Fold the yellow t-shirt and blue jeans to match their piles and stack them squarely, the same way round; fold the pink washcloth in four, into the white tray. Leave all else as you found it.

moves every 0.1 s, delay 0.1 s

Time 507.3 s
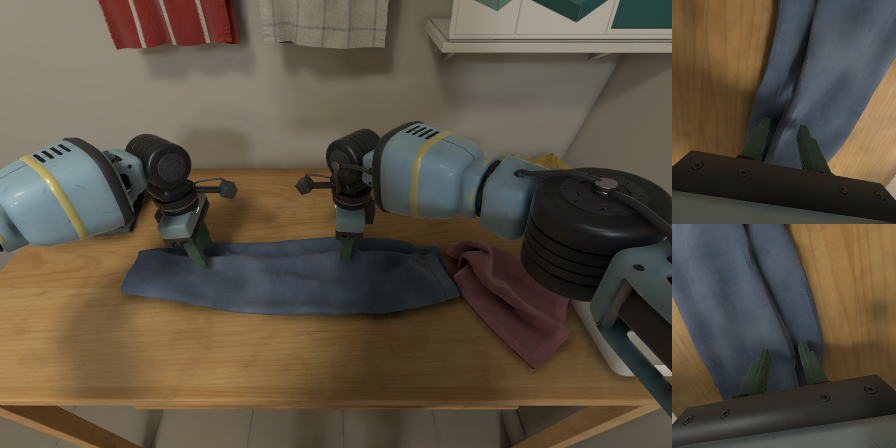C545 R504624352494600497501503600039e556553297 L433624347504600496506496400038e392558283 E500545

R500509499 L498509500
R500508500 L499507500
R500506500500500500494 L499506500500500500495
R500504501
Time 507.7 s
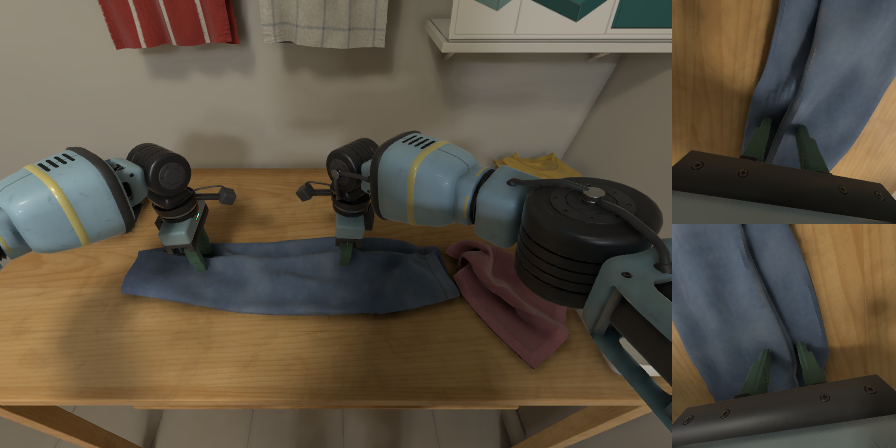C545 R504628352494600496501504600030e555555297 L432628347504600496507496400030e392559282 E500545

R500501502500500500493 L500501501500500500493
R500500502 L500500502
R500500502501500500494 L500500503500501500494
R499501502
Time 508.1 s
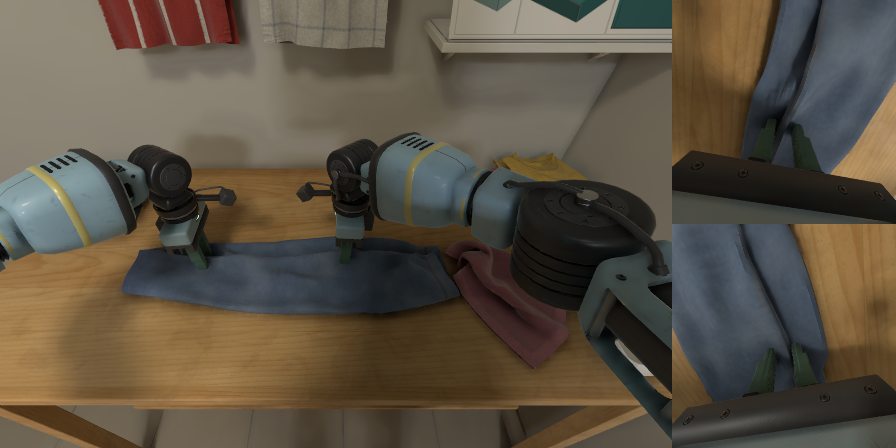C545 R504628352494600496501504600017e554556297 L432629347504600496507496400018e392560282 E500545

R500500502500500500494 L500500502500500500494
R500500502 L500500502
R500501502500500500496 L500500502500500500496
R500501502 L500500502
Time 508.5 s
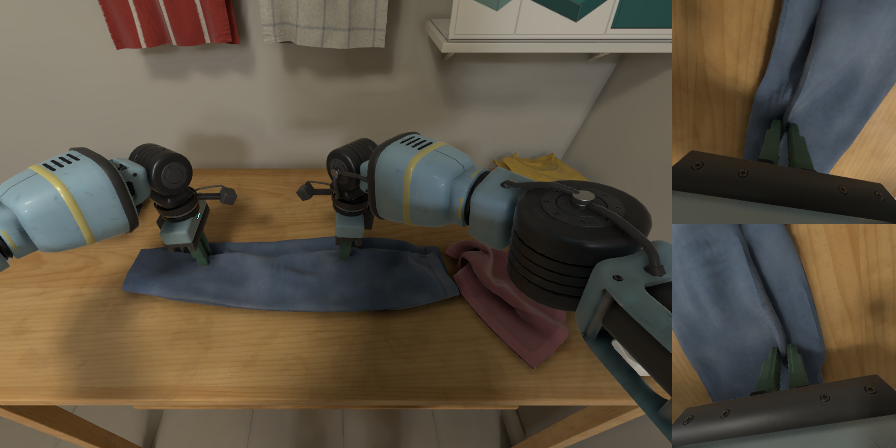C545 R504628353494600497501504600006e554556297 L432628348504600496506496400006e393560283 E500545

R500500502 L500501502
hold
R500501501
R500501501500500500495 L500500501500500500495
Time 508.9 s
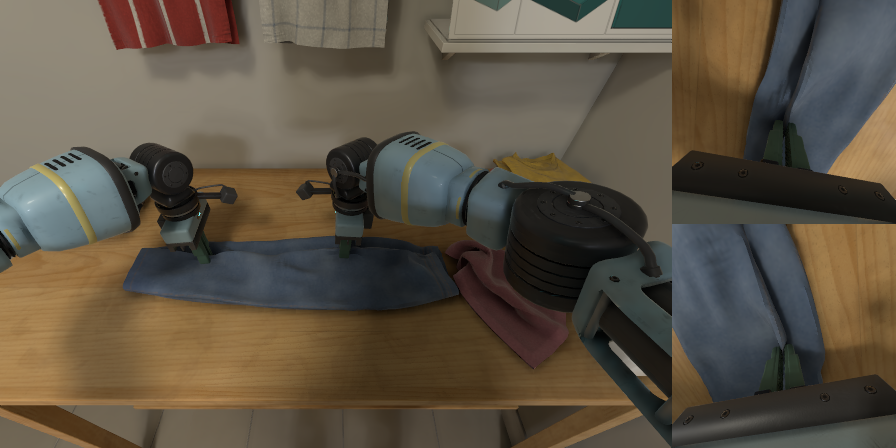C545 R504628354494600497500504600005e553556297 L432629348504600496506496400006e394560283 E500545

hold
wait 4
R500500501
R500498501 L500498501
R500496501 L500496501
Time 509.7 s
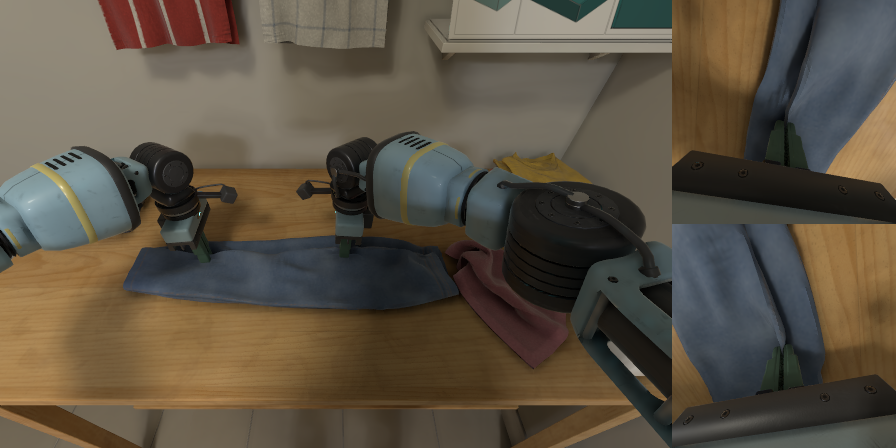C545 R504628354494600496500504600003e552556297 L432628349504600496506496400003e394560283 E500545

R500494502 L500494502
R500493502 L500493502
R500493502 L500493502
R500494501 L500495502
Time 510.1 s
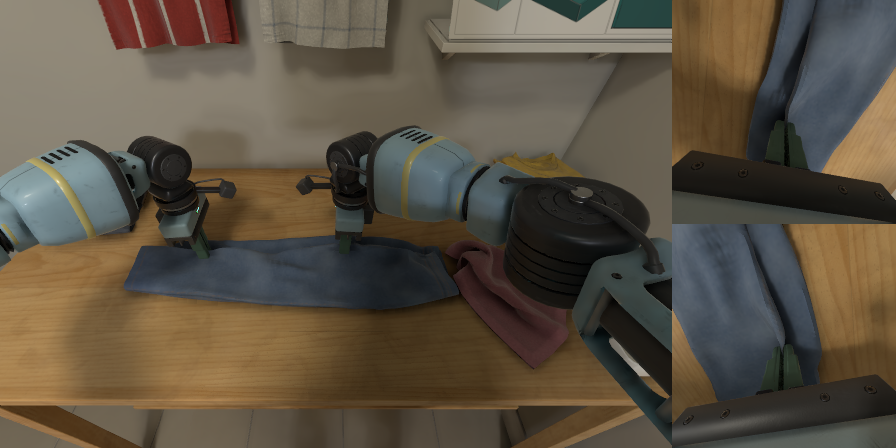C545 R504626355494600497500503600003e552555297 L432626349504600496506496400003e394559284 E500545

R500497501 L500497501
hold
hold
hold
R500500502501500500500 L500500502501500500500
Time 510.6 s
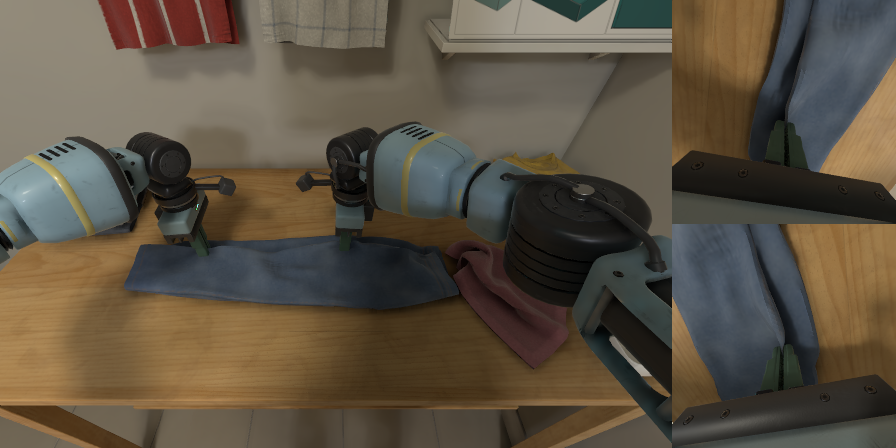C545 R504625355494600497500504600003e552554297 L432625350504600496506496400003e394558284 E500545

R500499504503500500500 L500499504
R500499505504500500500 L500499505502500500500
R500500506504500500500 L500499506502500500500
R500500506505500500500 L500500506503500500500e501496502
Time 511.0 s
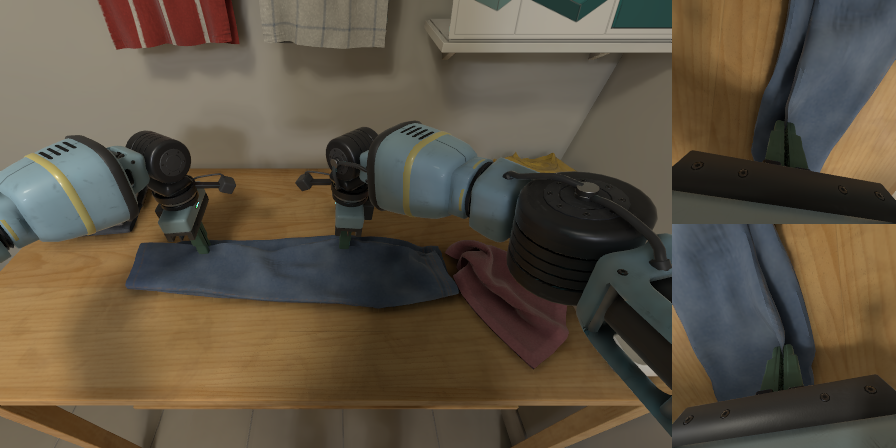C545 R503624357494600501500499600003e553554297 L432624351504600498506498400003e394558284 E500545

R500500506505500500500 L500500507
R501500506504501500500 L500500506502500500500
R500501506504501500500 L501502505502500500500
R500502506504500500500 L500503505
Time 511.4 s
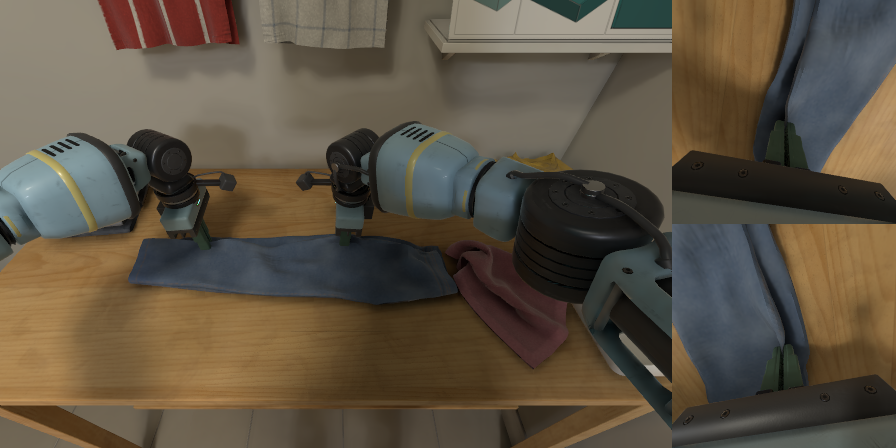C545 R504625359494600507501493600003e554553297 L432624354504600502506501400003e395557285 E500545

R500503505503500500500 L500504505501499500500
R500504504502500500500 L500504504
R500503503502500500500 L500503503501500500500
R500502502
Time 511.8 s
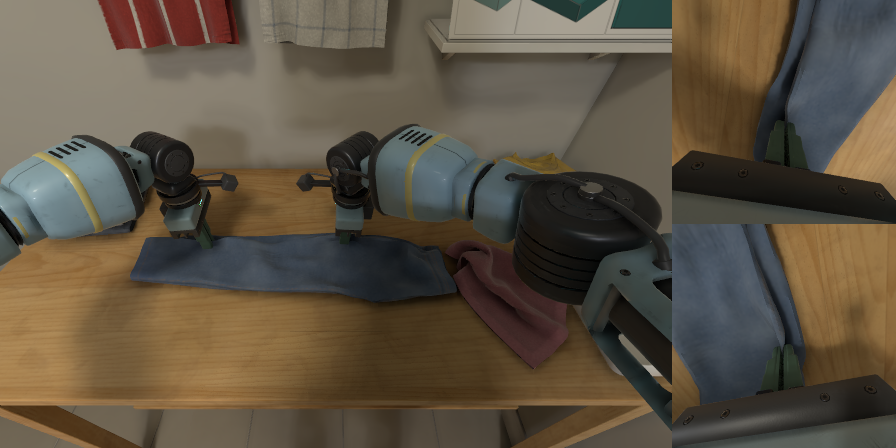C545 R504626361494599511501489599003e554554297 L432626356504600503507503400003e397558285 E500545

hold
hold
hold
R500496499501500500500 L499496500
R500493498 L499492500
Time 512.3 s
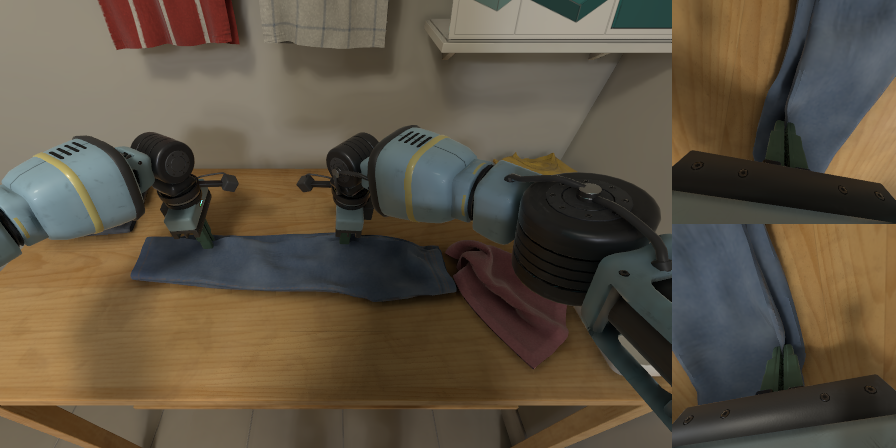C545 R504626362494599512501488599003e554554297 L432626356504600503507503400003e397558285 E500545

R500490499502500500500 L499489500
R500489499 L499488500
R500489499502500500500 L498487500
R500489499 L499487501
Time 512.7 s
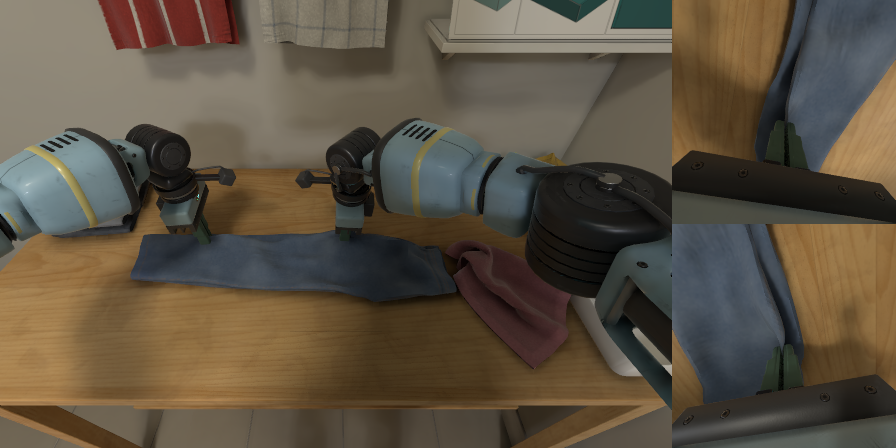C545 R504622361494599514501486599003e557551298 L431622356504600503507503400003e396556285 E500545

R500488500501500500500 L499486502
R500488501501500500500 L500485503501500500500
R500490501501500500500 L500488503
R500493502501500500500 L500491504501500500500
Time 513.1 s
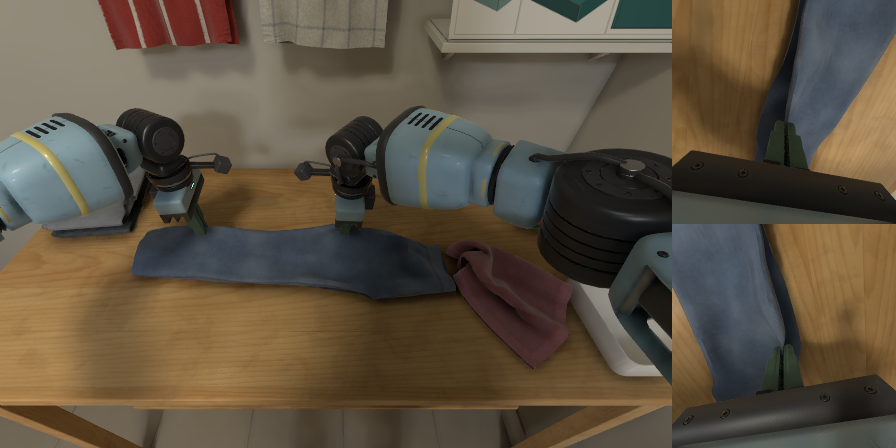C545 R504617361494599516501484599003e559548298 L431616357504600504507504400003e395554285 E500545

R500499503501500500500 L500499505501500500500
R500505504 L500506505501500500500
R500510504 L500513505501500500500
R500512505 L500515505502500500500
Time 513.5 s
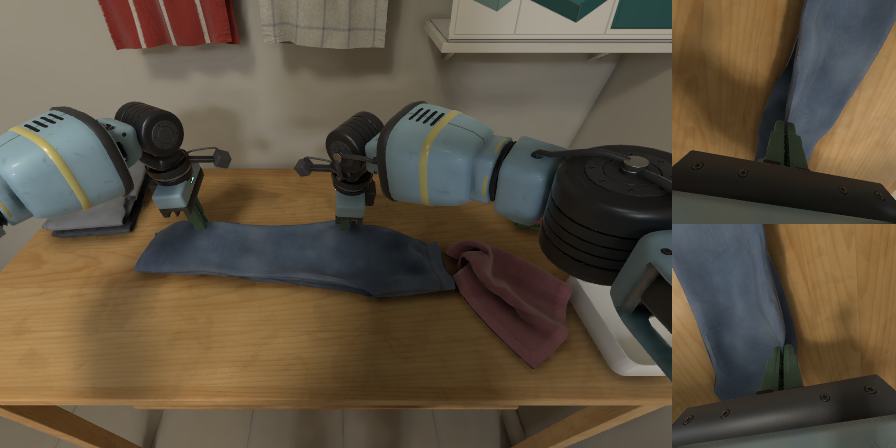C545 R504616362494598517501483599003e559548298 L431615359504600505507505400003e396554286 E500545

R500513504 L501516503
R500512503 L501515502
R500511502 L501513502
R500511501 L500511502
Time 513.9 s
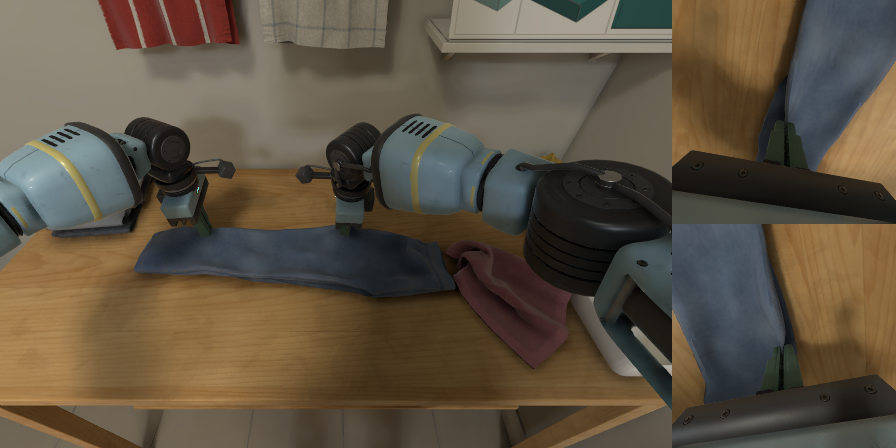C545 R504622364494598517501483599003e556551298 L431621360504600507507506400003e398557286 E500545

R500510501 L500511501
R500508501 L500509500
L500505500
hold
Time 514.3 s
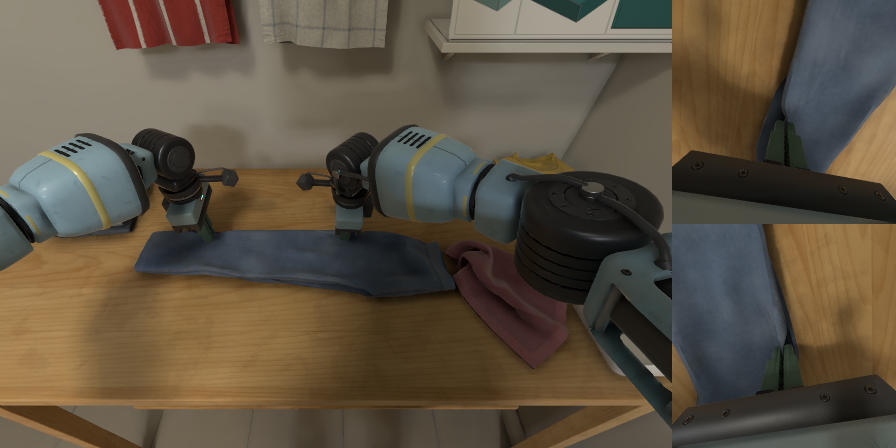C545 R504626364495598517501483599003e555554297 L431626361504600507507506400003e399559286 E500545

hold
hold
hold
R500501500500500500510 L501500500500500500510
R500500500500500500507 L501499500500500500507
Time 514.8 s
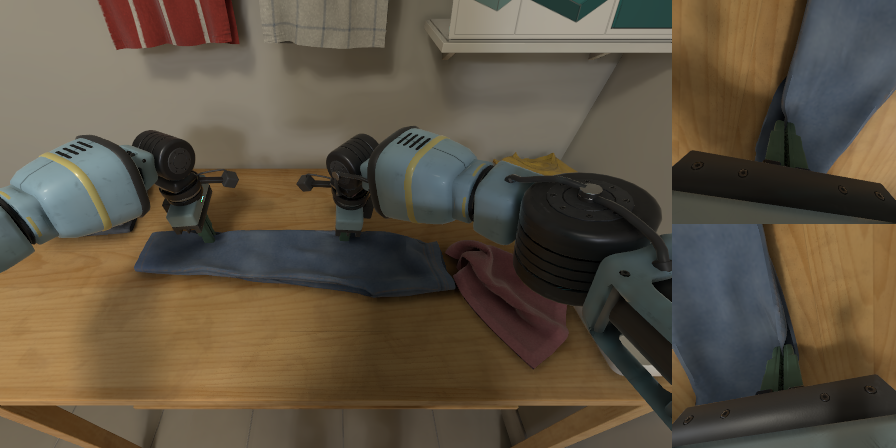C545 R504626364495598517501483599004e555554297 L431626361504600507507507400003e399560286 E500545

L500499501e500496501
hold
R500500500500500500511 L500500500500500500511
hold
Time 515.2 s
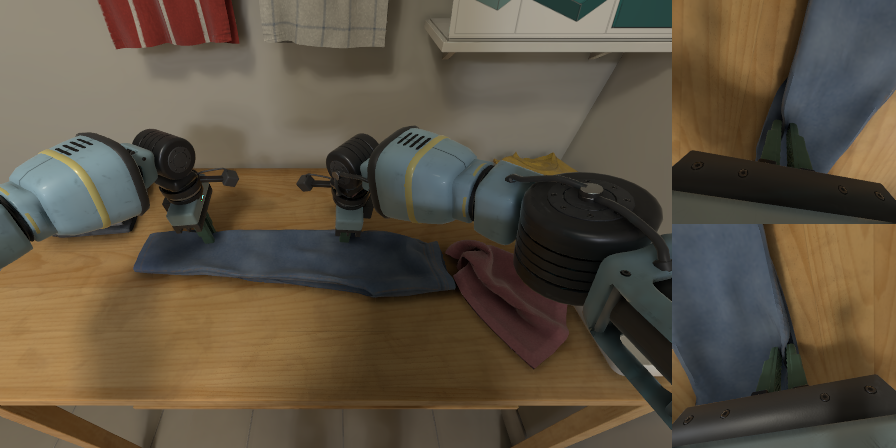C545 R504626364495598517501483599012e555554297 L431626361504600507507507400009e399558287 E500545

hold
hold
R500500501500500500510 L500500500500500500510
hold
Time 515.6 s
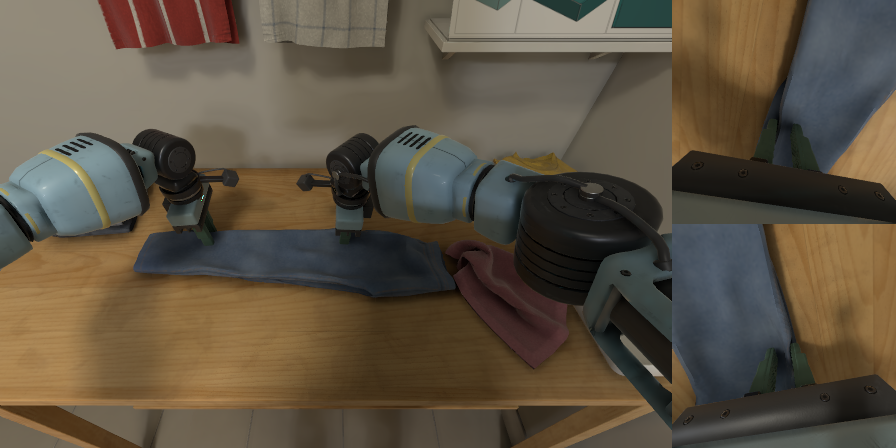C545 R504626364495598517501483598027e555554297 L431626361504600507507507400027e399558287 E500545

hold
hold
R500498500 L499498501500499500500
R500495500500498500500 L499495501500498500500
R501493500500497499503 L500491500500497500503
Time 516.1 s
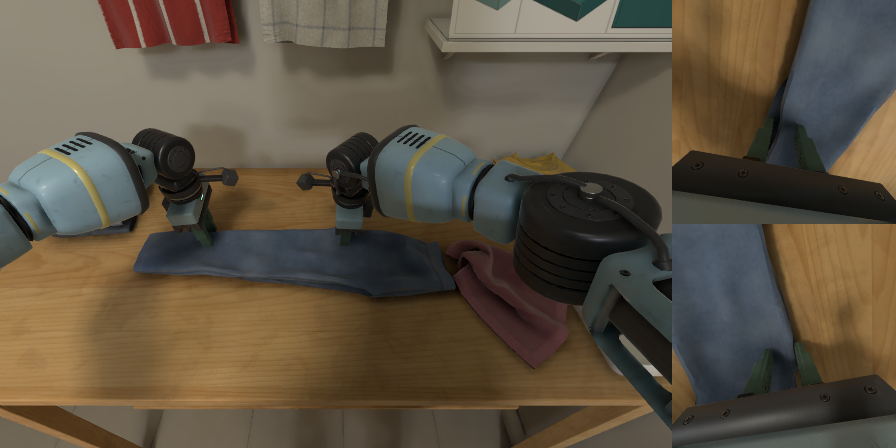C545 R504625364494598517501483599031e554554297 L431625361504600507508507401030e399558287 E500545

R501492499501496499500 L499490500500496500500
R502490499501496499500 L498490501501496499500
R503490500500496499500 L498489500501496499500
R503490500500495499504 L497489500500495500504
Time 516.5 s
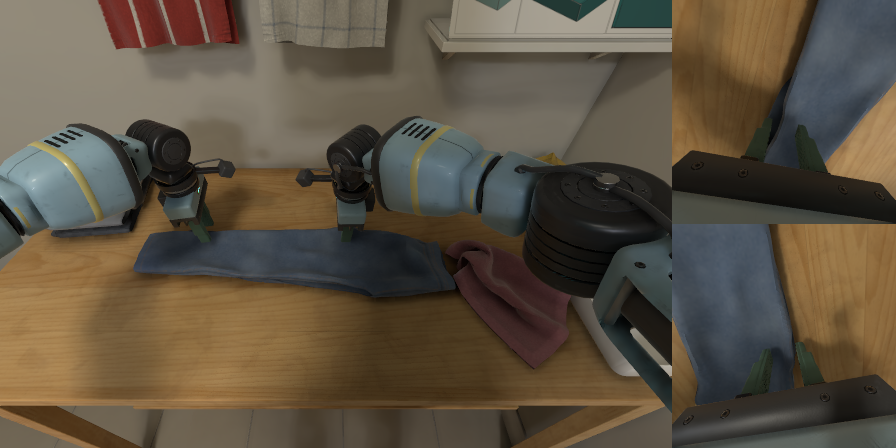C545 R504621364495598518494482598034e556551298 L431621361504600508513507401033e398557286 E500545

R503490500500494499500 L496491500500494500500
R505490499500492499500 L496493500500492499500
R506491499501487499500 L495495500500487498500
R506492499502485498500 L495496500499485498500
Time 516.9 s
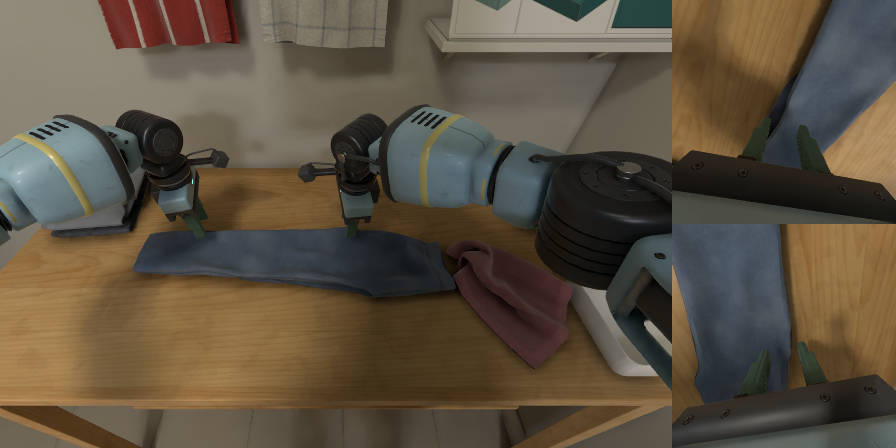C545 R506617364494598517483482597038e559549298 L429617361504600509525507403037e396555286 E500545

R505494498501487498500 L495497500499487498500
R504495498501490499503e508493500 L496498500500489498503
R504495498501490499500 L496499499500490498500
R505495498501490499503 L496498499499490498500
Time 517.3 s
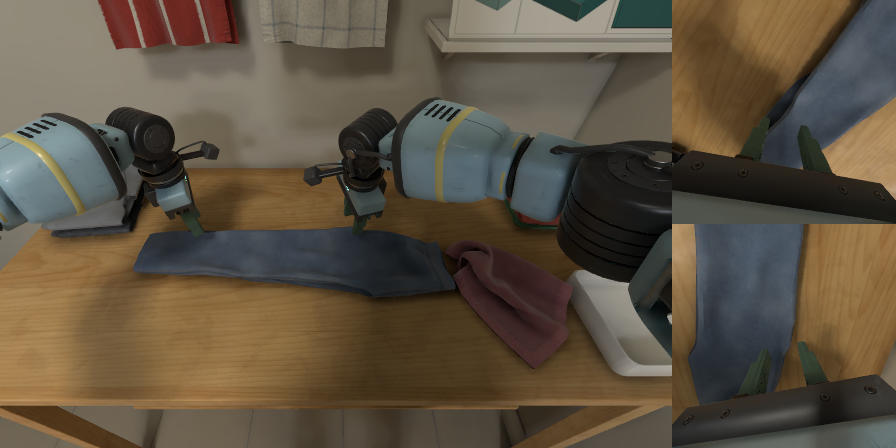C545 R508614363493598519465480591041e563546298 L427616361505599509543506410040e395555285 E500545

R506496497501490499500 L495498499499490498500
R506496497501490499500 L494498499499490499500
R506496497501490499500 L494499499500490499500
R506495496501490499500 L494498499500489498503
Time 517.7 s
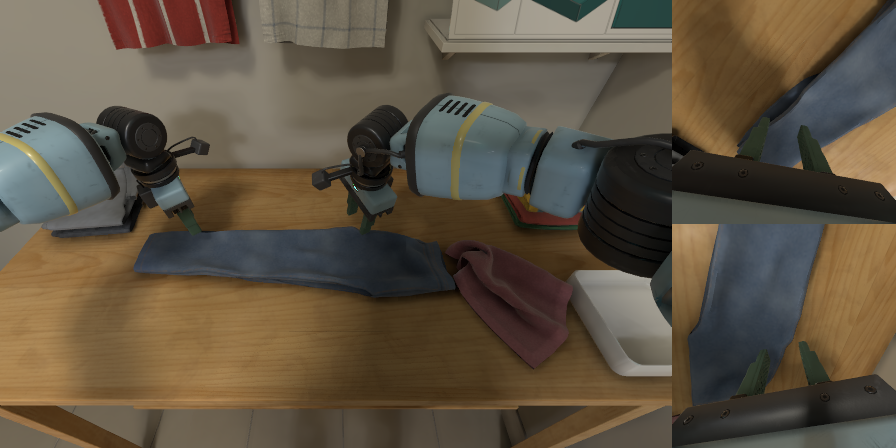C545 R511613362492598519450480584041e568545298 L425615361506599509557504418040e393555284 E500545

R507495496501490498500 L493498498499489498500e494496497
R508496496501490498503 L493498498499490498500
R508497496501490499500 L493498499500490498500
R508496496501490499500 L493498499500490498500
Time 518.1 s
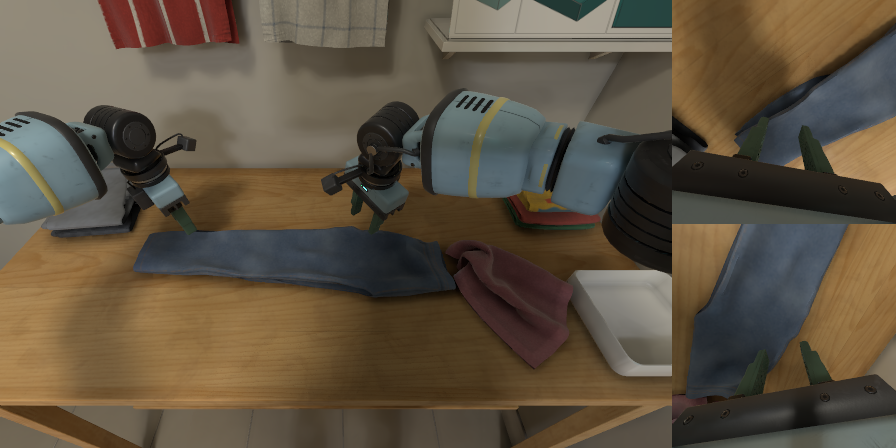C545 R514611360491598519438480575044e573543298 L422614360508599509569501428043e391554282 E500545

R508496495500490499500 L493499498499490499500
R509496495500490499500 L492499498499490499500
R509497495501490499500 L492499499500490498500
R509497495501490499500 L492499498500490498503
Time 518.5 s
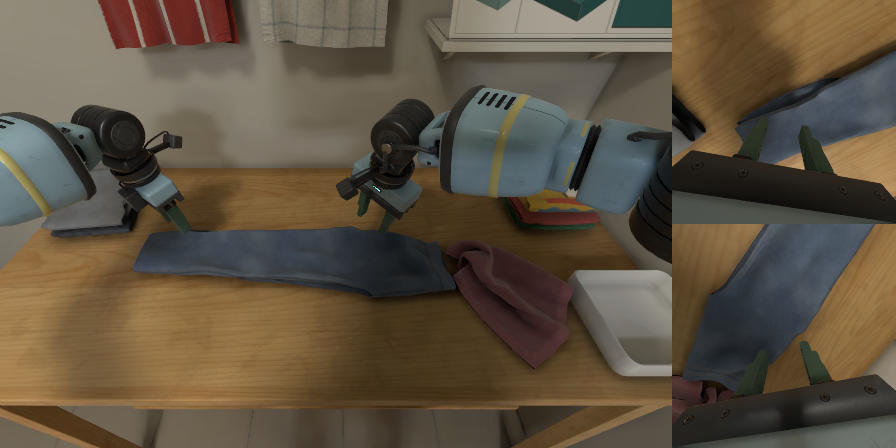C545 R518609358490598519427480565044e578542297 L418614359508599510580500440043e389554281 E500545

R509497494501490498500 L492499498499490499500
R509497494501491498503 L491499498499490499500
R510497494501491499500 L491499498500490498500
R512496493501489499500 L489499497500489498500
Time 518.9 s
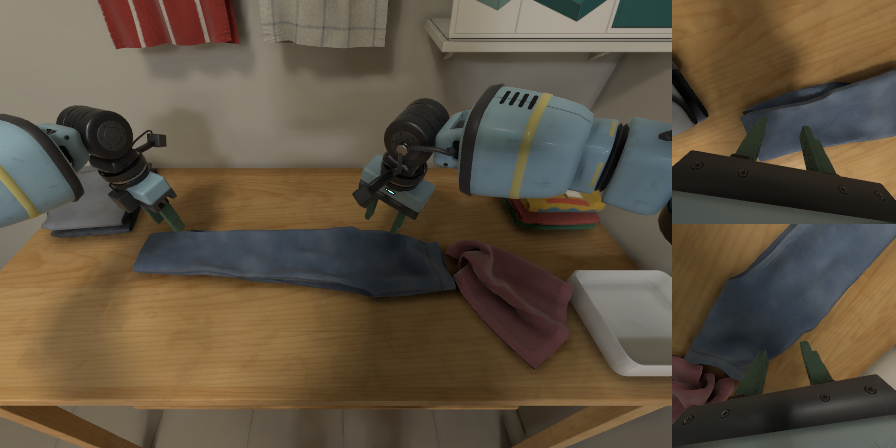C545 R522607355489598519417481553047e583540295 L415613358509599511588497453046e386554279 E500545

R516495491501485498500 L486499497499486498500
R518496489501483498500 L483499496499484497500
R519496488501484498500e523494490 L483499496499483497503
R518497489501485498500e521494490 L483499496499484498500
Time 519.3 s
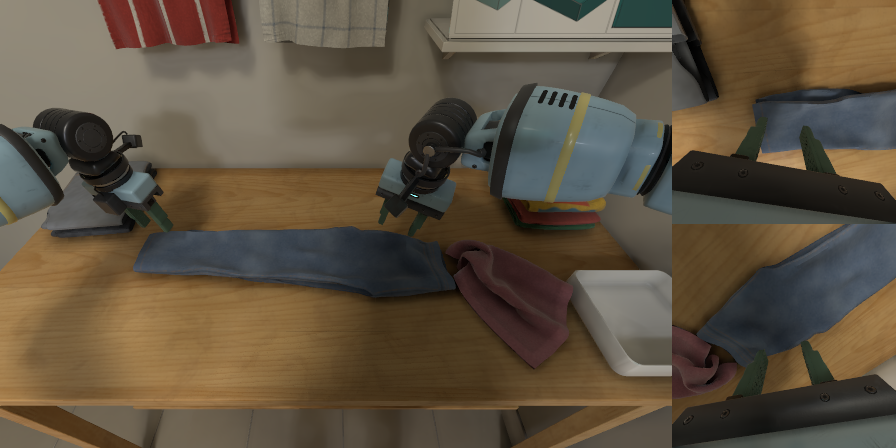C545 R529606351488598518407482533047e592539293 L408613356510599512596494473046e382554276 E500545

R517497490501486498503 L485499496500486498500
R516499490501488499500 L485500496500488498500
R514498491501489499500 L487500497499489498500
R510499494501492499500 L490500498499492499500
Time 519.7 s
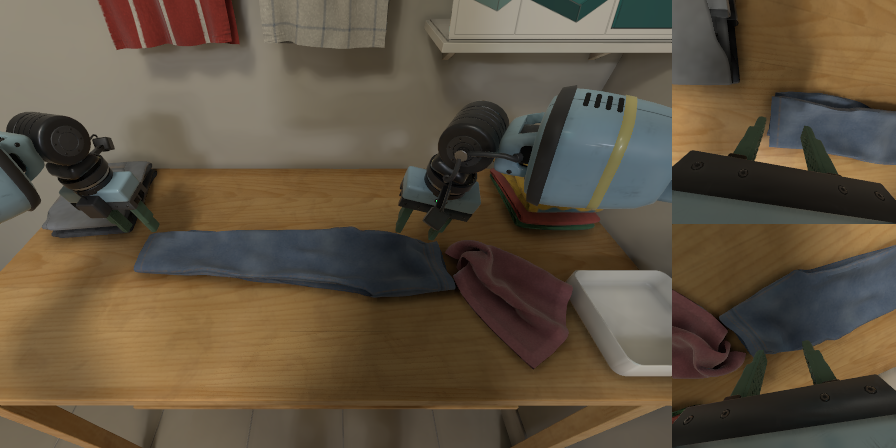C545 R536605347486597518402484513050e600538289 L402613355510599514599490494049e379554273 E500545

R505500497
hold
L500500500500500500500
hold
L500503500
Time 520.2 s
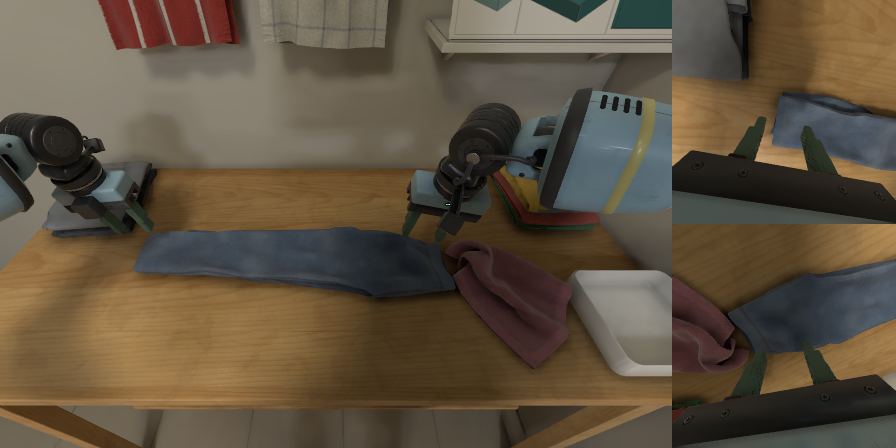C545 R538605346486597518402484508050e603538287 L400613355510599514599490499049e378554272 E500545

L500507499498501500500
L500510499497501500497
L500512500496501500500e507501506
L499514500496501500495
